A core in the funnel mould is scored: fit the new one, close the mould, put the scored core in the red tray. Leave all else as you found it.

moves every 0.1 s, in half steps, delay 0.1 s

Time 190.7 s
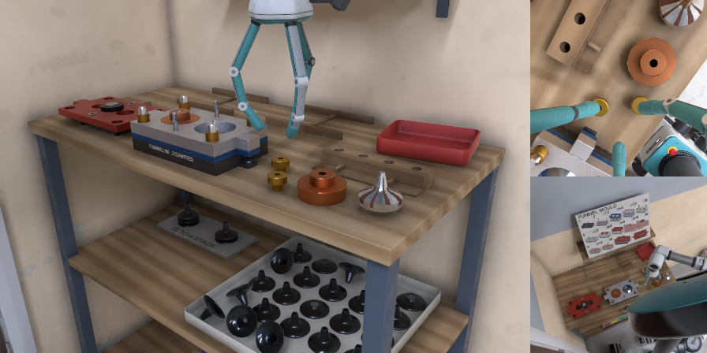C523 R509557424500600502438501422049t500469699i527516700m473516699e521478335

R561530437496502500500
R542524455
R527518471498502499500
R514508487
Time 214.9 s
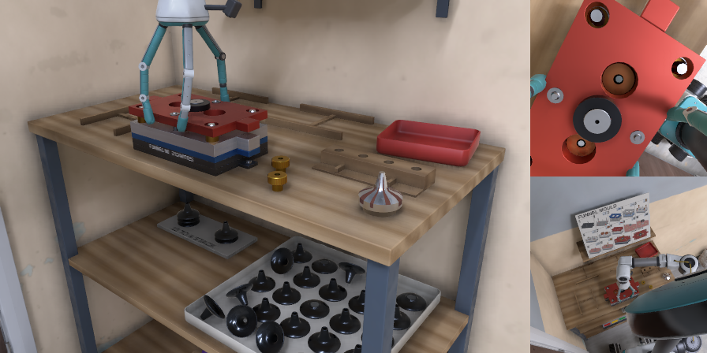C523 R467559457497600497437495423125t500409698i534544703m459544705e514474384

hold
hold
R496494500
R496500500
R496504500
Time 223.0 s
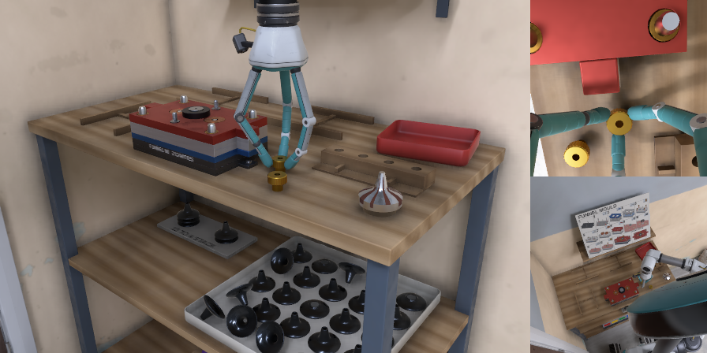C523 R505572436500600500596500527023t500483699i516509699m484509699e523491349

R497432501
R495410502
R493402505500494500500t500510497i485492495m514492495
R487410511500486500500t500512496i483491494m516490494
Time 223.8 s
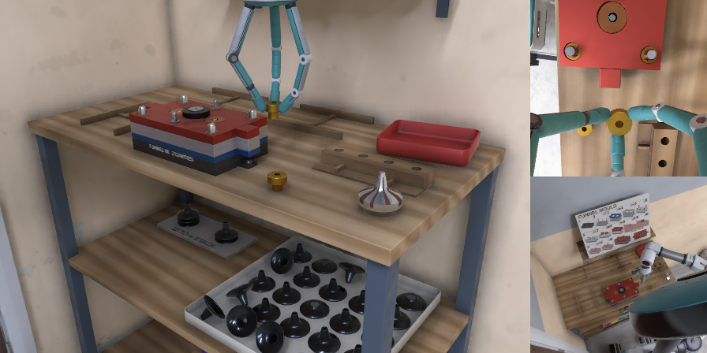C523 R500549442500600500587500549022t500483698i515509699m484508699e522480358

R417488601500388500500
R416492603500388500500
R420494595500394500500
R427496586500404500500
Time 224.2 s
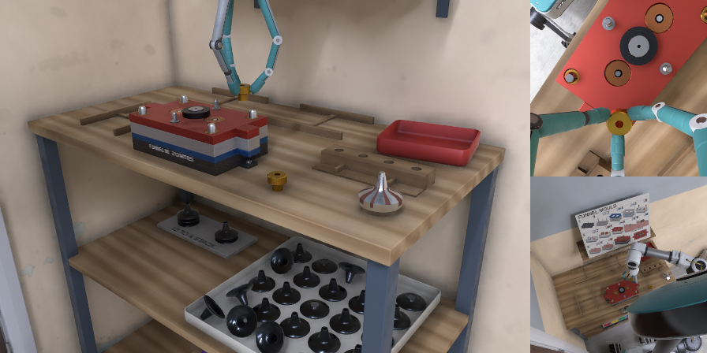C523 R487547459500600499539501592022t500483698i515509699m484508699e517480379

R444502567502422501500
R459506546503440499500
R477510526503462499500
R488512510503480499500
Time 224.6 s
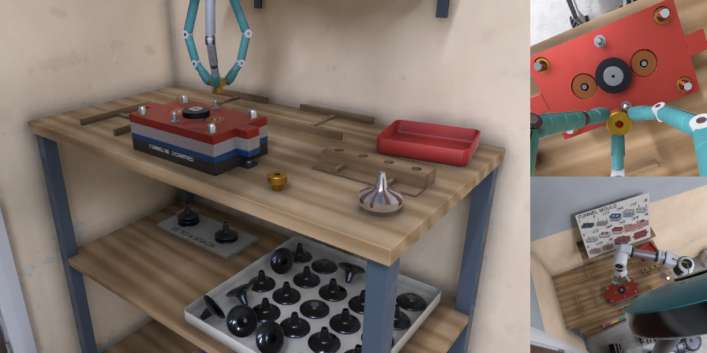C523 R478548470500600499495501600022t500483698i515509699m484508699e513482390

R496510503500492500500
hold
hold
hold
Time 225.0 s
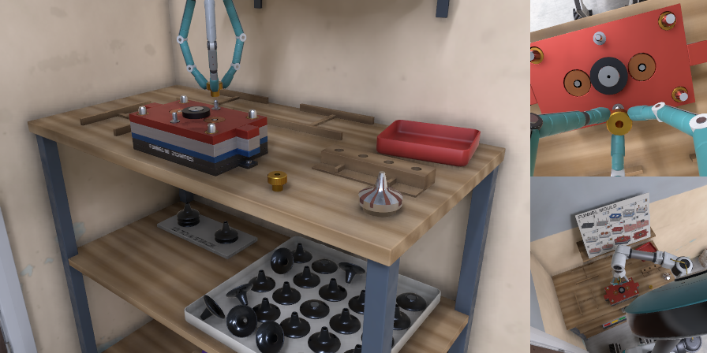C523 R477550471500600499489500599022t500483698i515509699m484508699e513483390

R496500498
R496504498e503498495
R496506498
R498506499i482489493m519491493
R498508499
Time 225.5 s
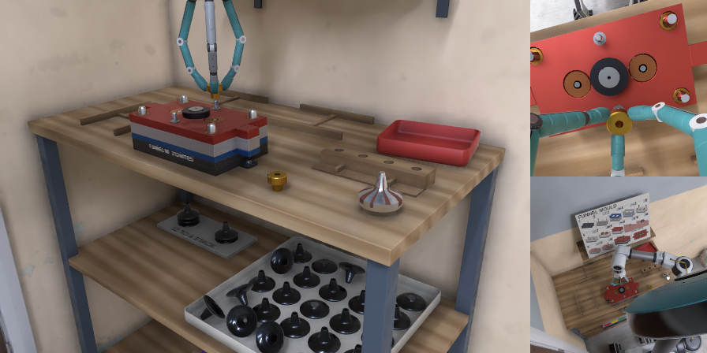C523 R477551471500600499489501599022t500483698i516509699m484508699e513482390

R497510501
R496512500
R496514500
R496510498
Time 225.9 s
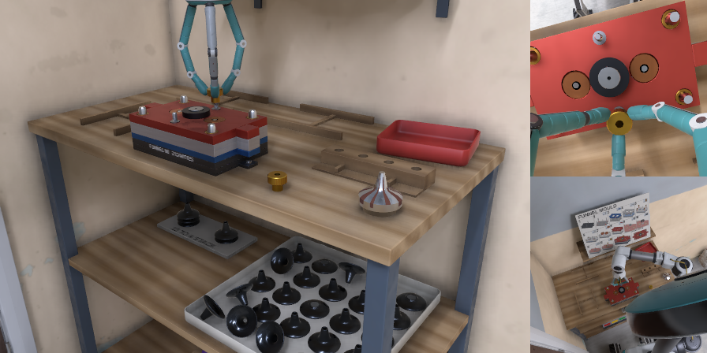C523 R477553471500600499489500599022t500483698i516508699m484509699e513483390

hold
R496500500
hold
Rt500512496i481490492m518489493
R496500500500508500500t500515495i478488491m521487491
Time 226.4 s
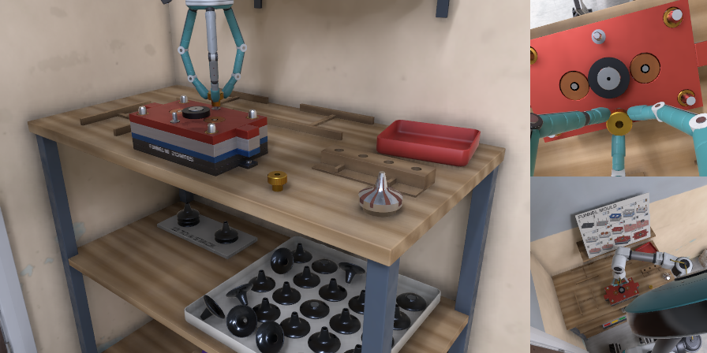C523 R477554471500600500489500599022t500484698i516509699m484509699e513484390

R496500500500546500500t500517494i476487489m524486489
R496500500500590500500t500518494i475487489m525486489
R496500500500622500500
R496498500500636500500
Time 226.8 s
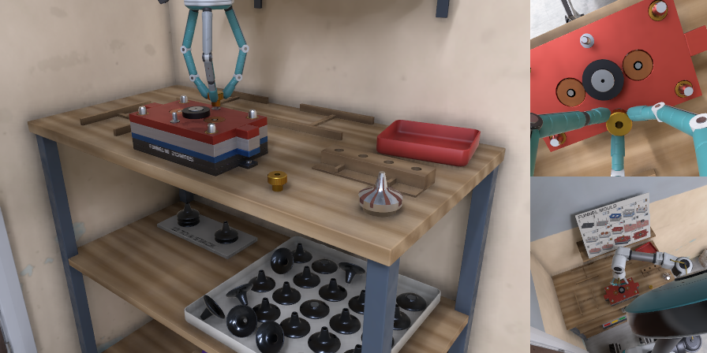C523 R477554471500600500521500598022t500484698i515509698m484508699e513484390

R496498500500638500500e500490496
R496500500500640500500
R496500500500640500500
R496500500500640500500
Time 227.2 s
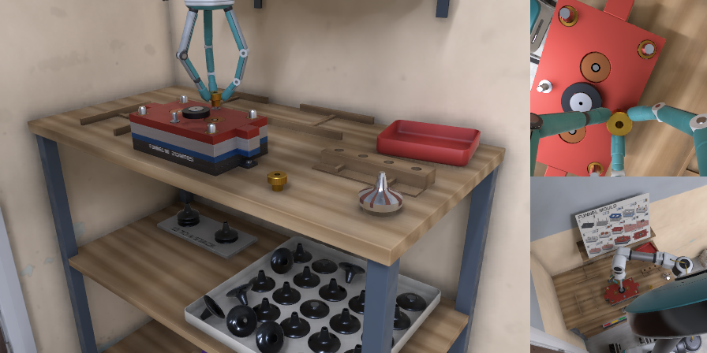C523 R477554471500600500586500551022t500484698i515509699m484509699e513482390

R497498501500638500500
R496498500500638500500e498488499
R497500501500638500500
R497500501500640500500
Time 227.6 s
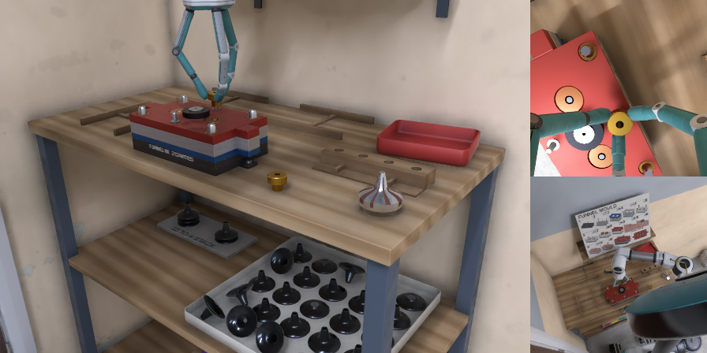C523 R477555471500600500596500470022t500484698i516509699m485509699e513480390

R497500501500640500500
R497500501500640500500
R497498501500638500500
R497498501500638500500e498486499
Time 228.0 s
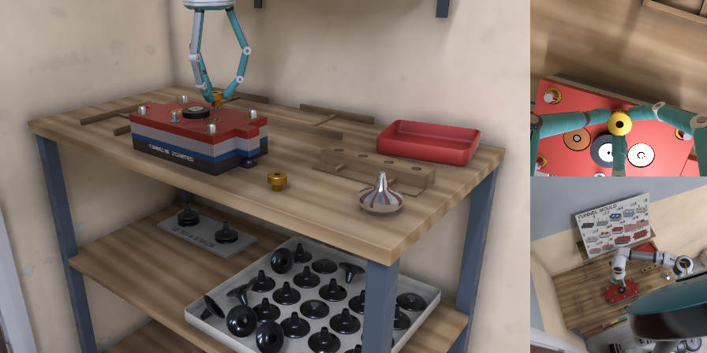C523 R477555471500600500542500409022t500484698i516508699m485509699e513478390

R498498499500638500500
R496498498500640500500
R496498498500640500500
R496500498500640500500
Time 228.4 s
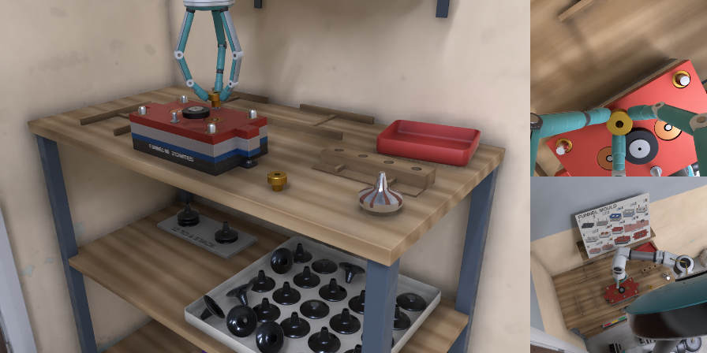C523 R477555471500600500461501408022t500484698i516508699m485509699e512476390

R496500498500640500500e496486503
R496500498500638500500
R496498498500638500500
R496498498499638502500
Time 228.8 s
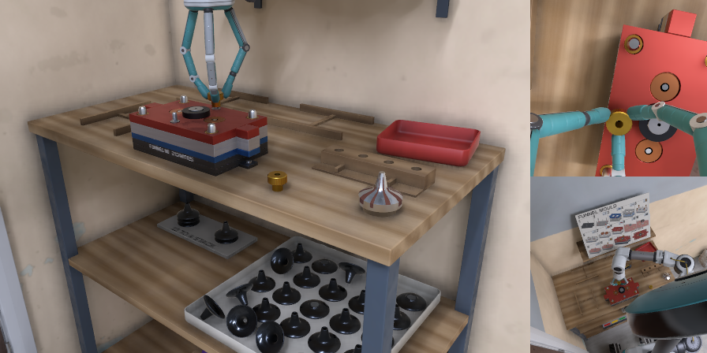C523 R477555471500600500406501467022t500484698i516508698m485508699e512473389

R496500498499640502500t500517494i474488489m524485490e496484500
R496500500499640502500
R496498500498640499500
R496500500500632500500
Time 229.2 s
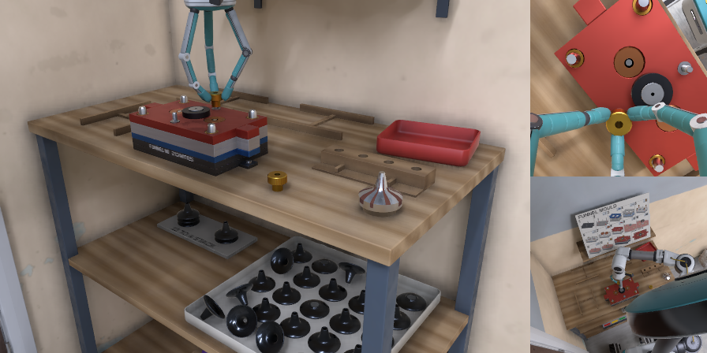C523 R477555471500600500412500548022t500483698i515508698m484507699e511469390

R496498498500592500500
R496498498500548500500
Rm526487489
hold
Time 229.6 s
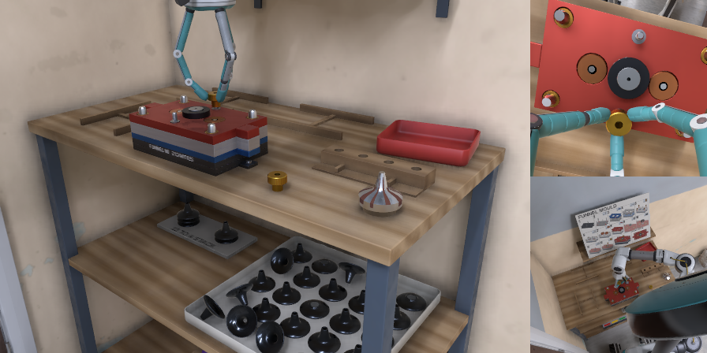C523 R477555471500600500446500584022t500484698i514509698m483507699e510468390

hold
R497498501500488500500t500513496i482490493m520490493
R497498501500472500500t500504499i494496498m507496498
R496498500500434500500t500499500i501500500m499500500
